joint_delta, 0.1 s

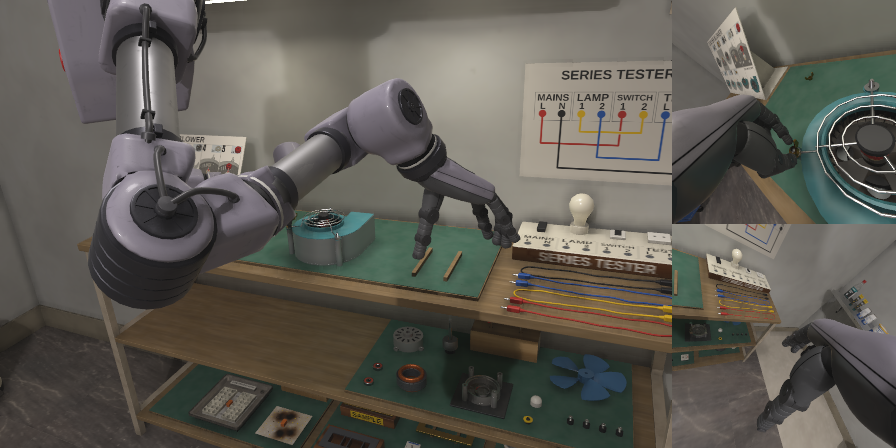R joints -24 56 140 26 -69 42, 380 -360 334, 0 0 -100, 100 0 0, 96, tips 15 -12 123, 26 105 124, 5 106 125, -16 106 122, -40 102 103. L joints -12 3 96 -33 -92 102, 303 394 112, 0 0 -100, 19 -98 0, 5, tips 16 -32 125, 22 -61 126, 5 -43 74, -11 -40 66, -27 -38 60. Torso joints 650. Base. Camera 8 -973 667, 28 88 -38, 94 -33 -8

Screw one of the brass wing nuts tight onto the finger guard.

R500500500500500500500t500500500i500500500m500500500r500500500l500500500 L501500500498499499499t499500500i500501500m500500500r500500500l500500500 B500500500
